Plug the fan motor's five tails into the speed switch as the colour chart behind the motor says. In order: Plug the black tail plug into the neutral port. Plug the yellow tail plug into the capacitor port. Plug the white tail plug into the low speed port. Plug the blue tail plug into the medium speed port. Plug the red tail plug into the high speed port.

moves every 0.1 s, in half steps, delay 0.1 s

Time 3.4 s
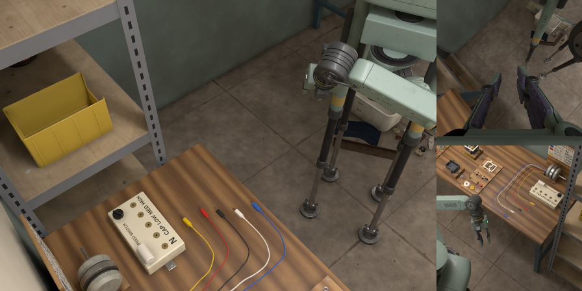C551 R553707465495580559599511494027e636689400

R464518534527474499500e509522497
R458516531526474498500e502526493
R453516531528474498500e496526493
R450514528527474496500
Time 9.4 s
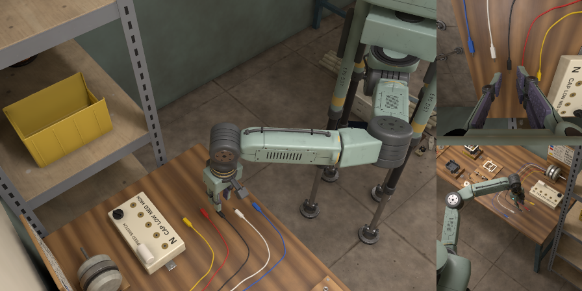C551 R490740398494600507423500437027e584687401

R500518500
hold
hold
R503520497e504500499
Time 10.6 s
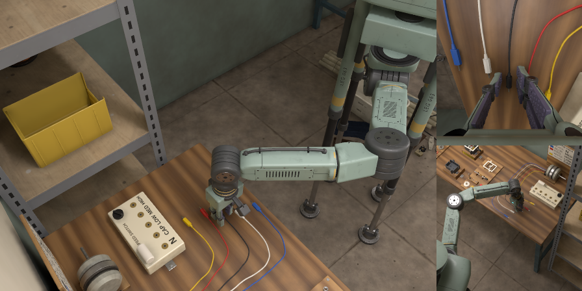C551 R491757397494600507424500435027e584695398

hold
hold
R500500500500500500473
hold
hold
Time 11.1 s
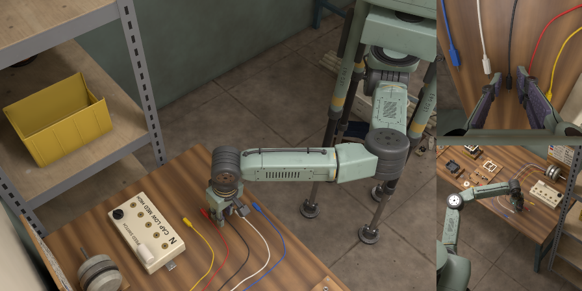C551 R491758397494600507424500435027e584695398

hold
hold
hold
hold
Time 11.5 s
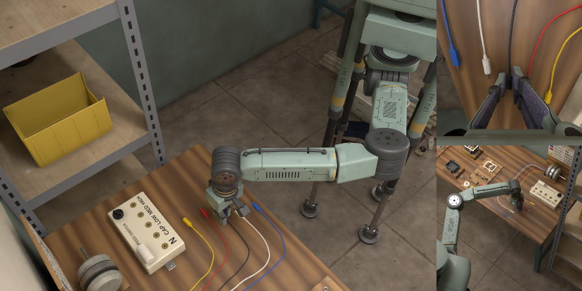C551 R491758397494600507424500435011e584695398

hold
R500498500
R500494500497502500500
R500484500494504500500e501482504
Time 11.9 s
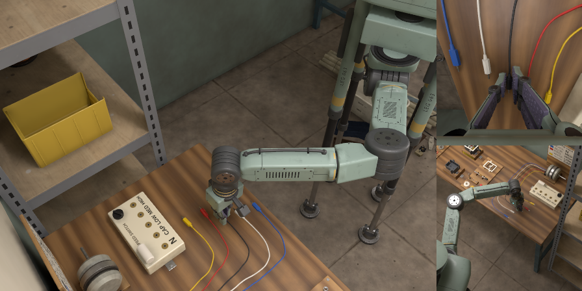C551 R491758397494600507424500435011e584695398

R500472500487508501500e501468507
R499464499479514501500
R496466496473518501500
R489472491470520501500
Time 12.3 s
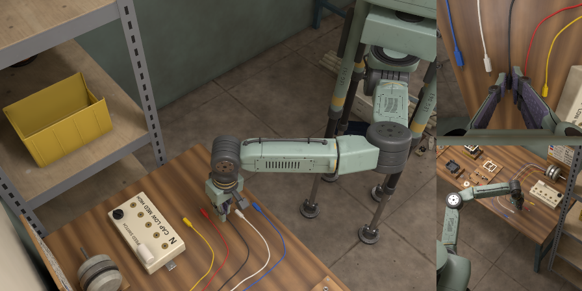C551 R491752397494600498420494440011e585689399

R483480488469520499500e487486510
R479486487469520499500e486500505
R475486485469522502500
R474488484469522502500e487494507
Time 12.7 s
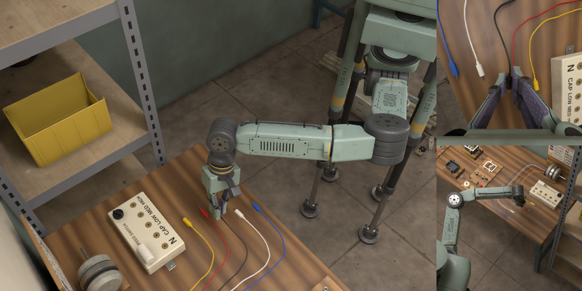C551 R487747394491596473411481459011e582685402

R475488485467520501500e489508503
R475490485467520501500
R476488484469522502500
R476486484469522502500e493496504
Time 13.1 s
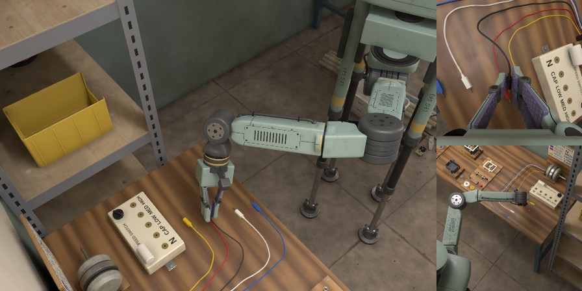C551 R482745391486589456407473476011e579686402

R475488485467522501500e493512498
R473490487467522501500e492510500
R475488485469520502500
R475486485469520502500
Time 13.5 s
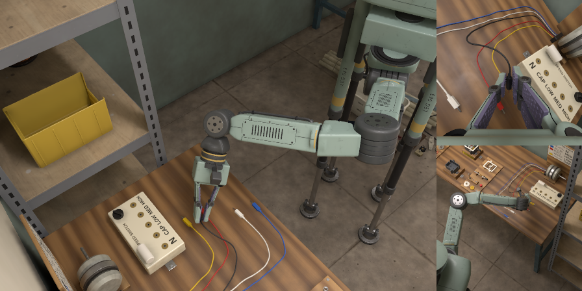C551 R476742388477576439405470499011e578687403

R475488485467522501500e496508498
R475488485467522501500e503520492
R475488485469522502500
R475488485469522502500
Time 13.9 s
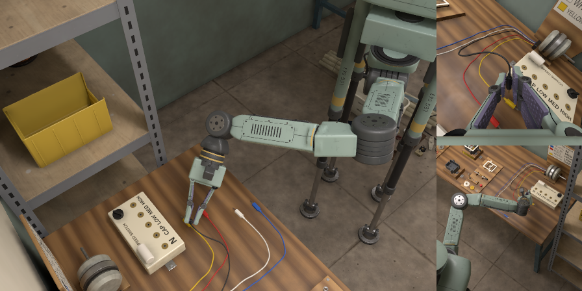C551 R470739384464558427407472523011e577688403

R476488487467520501500
R476488487469520502500
R473486487469522502500
R475488485469522502500
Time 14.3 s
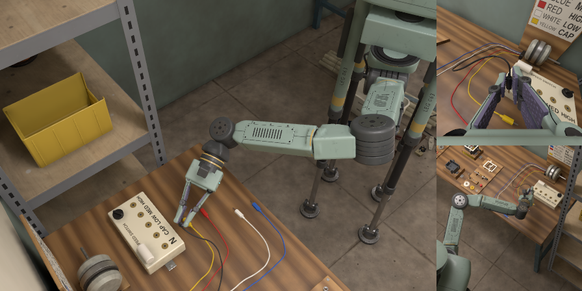C551 R465737381452539422413479544011e577688403

R475492482467522501500
R475498480467522501500
R475502477470520501500
R479506481473518501500
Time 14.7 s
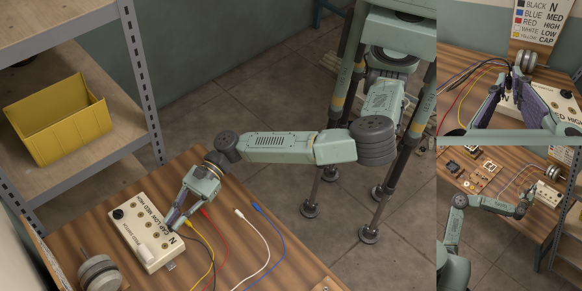C551 R459735377439520423421491561011e577689402

R483510485479516501500e497512497
R489514488487510501500
R494516494493504501500
R499516499
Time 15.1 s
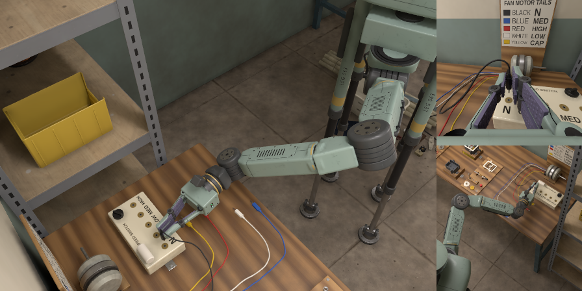C551 R456737374432510427427499568011e577691402

R500512500
hold
R500502500
hold
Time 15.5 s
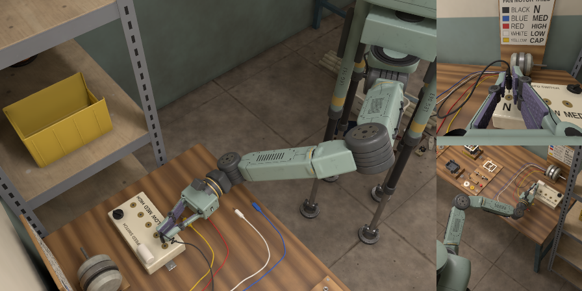C551 R456740374432509427427500568011e576694401

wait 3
R500504500
R500508500
R501512499
R501514499
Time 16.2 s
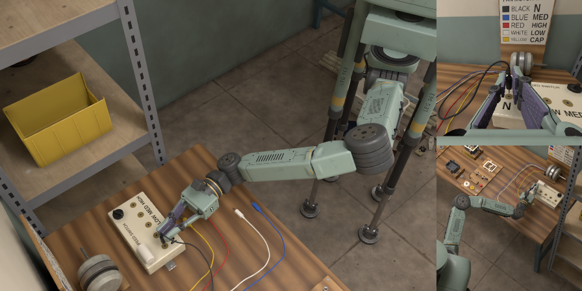C551 R456741374432509427427500568011e576695401

R500516500
R500518500
R500514500
R500510500
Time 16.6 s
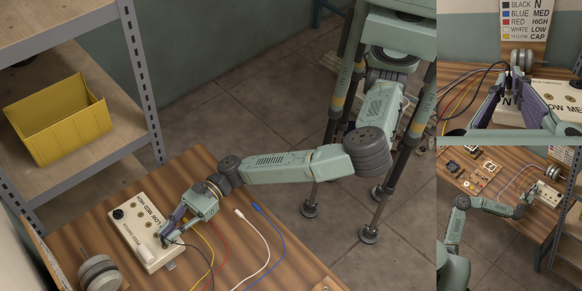C551 R456744374432509427427500568011e576697401

hold
hold
hold
R500508500
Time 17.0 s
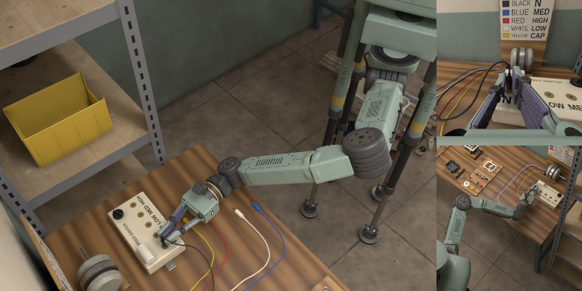C551 R456745374432508427427500568011e576697401

R500514500503502497500
R500522500
R500528500504500496500
R500532500
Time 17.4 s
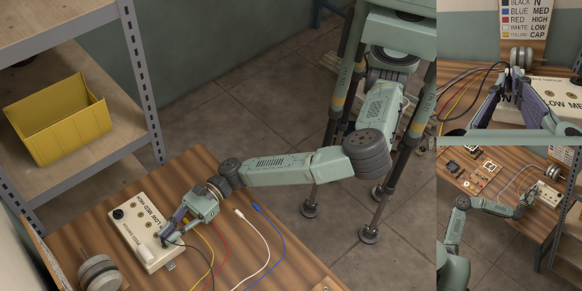C551 R456746374431509428427500569011e575699401

R500528500504500493500
hold
hold
R499518499504500496500
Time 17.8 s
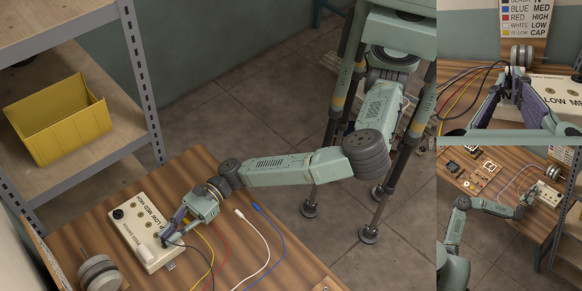C551 R456747375432509428427500569011e575699401

R497508497501500499500
R499498496e501490501
R497492494500500500500e500488503
hold
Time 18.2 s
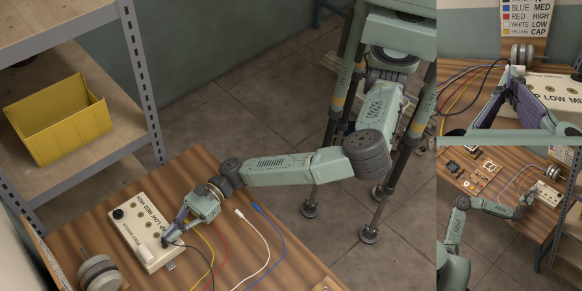C551 R457747375432510427427500568000e576698401

hold
R493492496
hold
R493492496499502501512
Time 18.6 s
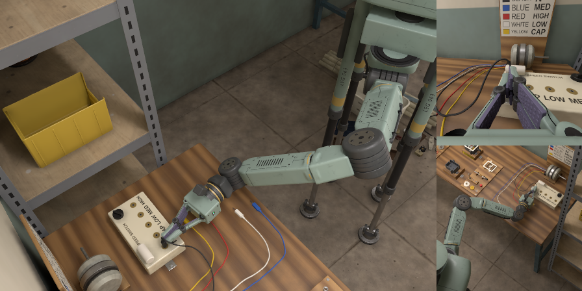C551 R457747375432510427427500568000e576698401

hold
R494494494499500501500
hold
hold
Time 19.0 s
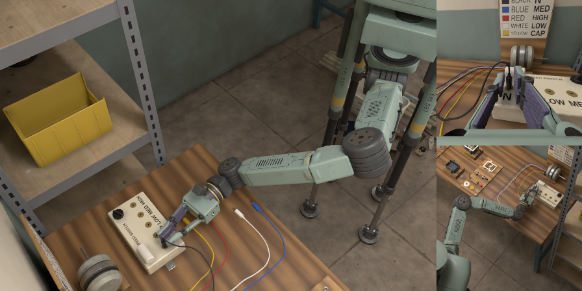C551 R456746374432510428427500569018e575698401

hold
R499500499
R496500496
hold
hold
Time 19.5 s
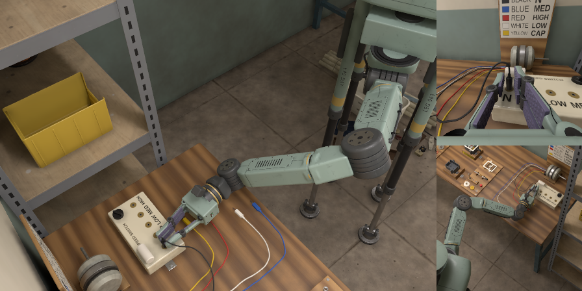C551 R455746374432509428427500569018e575698401

hold
R500500500500500500482
hold
hold
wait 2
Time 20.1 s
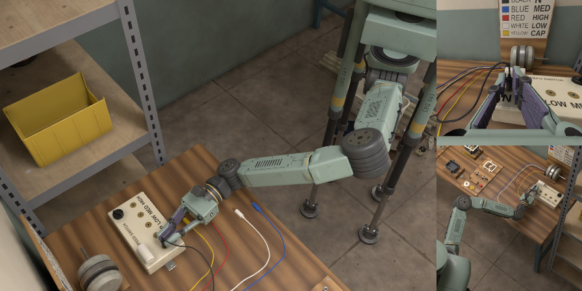C551 R455746374432509428427500569012e575698401

hold
R499502499
R499504499
R499510499501500499500
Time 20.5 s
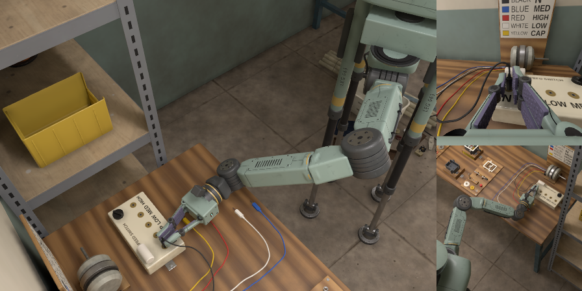C551 R455746374432509428427500569011e575698401

R499518499503500497500
R499522499
R499526499503500494500
hold
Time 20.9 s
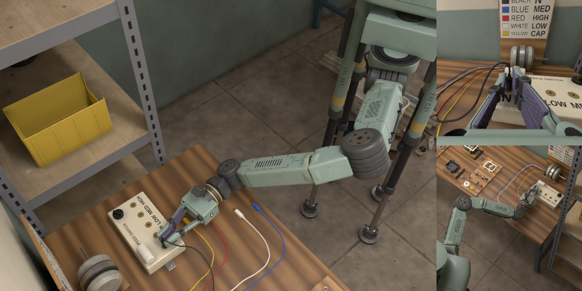C551 R455746374432509427427500568011e575699401

R499528499
R499524499
R499516499504500496500
R499508499503500497500
R500500500500500500500
R500496500
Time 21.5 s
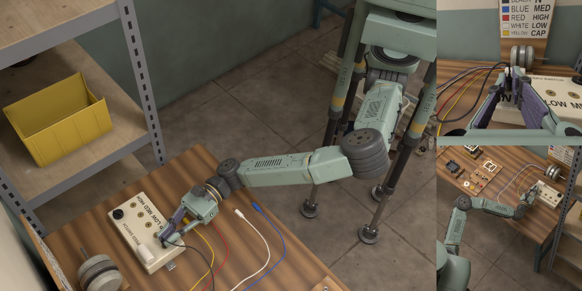C551 R455746374432509427427500568011e575698401

hold
hold
R500496500500500500517
hold
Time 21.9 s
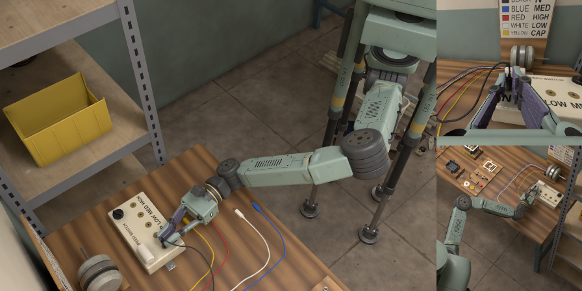C551 R455746374432510427427500568011e575698401

hold
hold
hold
hold
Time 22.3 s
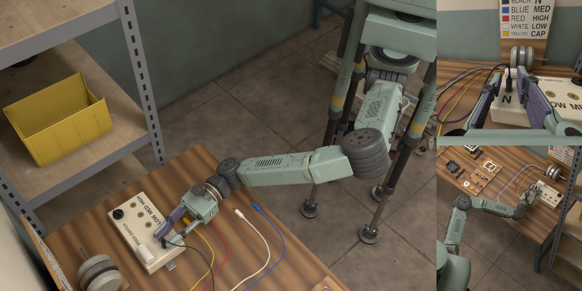C551 R455746374432510427427500568028e575698401

R501500501
R506500506
R515494513
R525490526503498500500
R530484532508494500500e514472500
